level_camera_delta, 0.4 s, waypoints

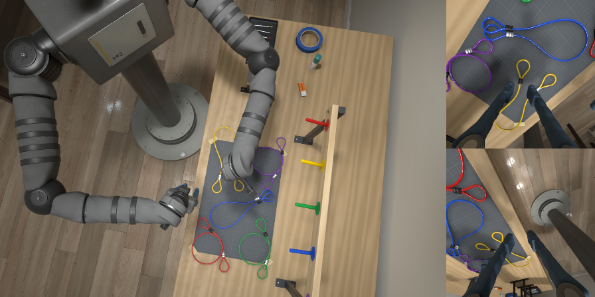R -128 1121 60, 12 95 29, -92 0 38, 31. L 41 1141 123, 0 100 0, -93 0 -38, 31. Camera 1208, 0 98 19, 100 0 0

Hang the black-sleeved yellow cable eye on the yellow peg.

R500500500500500500500 L499557502500500500497
